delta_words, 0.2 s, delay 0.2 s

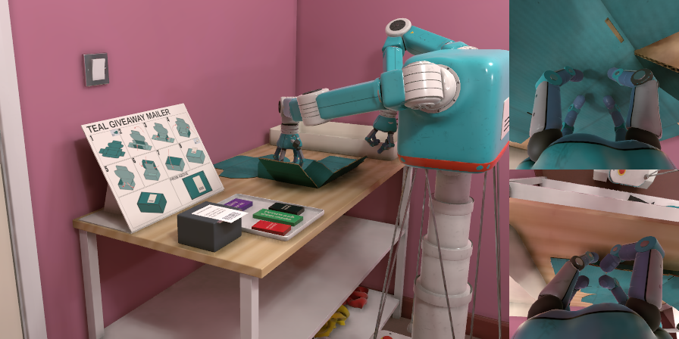R 435 456 1877, -14 99 8, -92 -10 -37, 6, tips 0 0 123, 19 0 91, 0 19 91, -20 0 91. L 116 508 1823, -1 100 -1, -55 -1 -84, 50, tips 0 34 122, 29 0 122, 0 -29 122, -30 0 122. Base. Camera 535, 0 27 96, 100 0 0

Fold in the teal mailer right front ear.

R right 0 open 1i499500501m500500500r500500500 L right 1 down 24 tipaway 0 open 11t500503501i508500502m500492502r493500502 B500500500
